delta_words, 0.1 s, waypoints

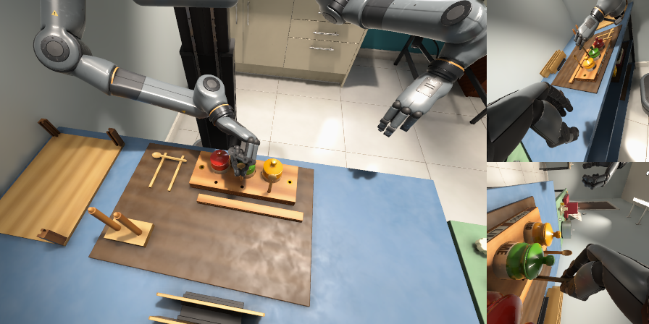R -3 500 304, -9 59 -80, 94 -23 -27, 0, tips 16 37 124, 24 49 125, 6 44 69, -13 41 61. L 386 442 414, 1 100 0, 73 -1 69, 32, tips 17 -23 123, 26 -71 124, 6 -71 124, -13 -40 66. Base. Camera 631, 0 83 55, 100 0 0

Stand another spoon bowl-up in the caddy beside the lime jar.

R near 2 tipnear 5 tipright 1 open 1t501505498i499497499m500500501r500499500 L left 1 up 1 near 1 ccw 1 close 1t500501500i500500500m500501500r500499500 B500500500
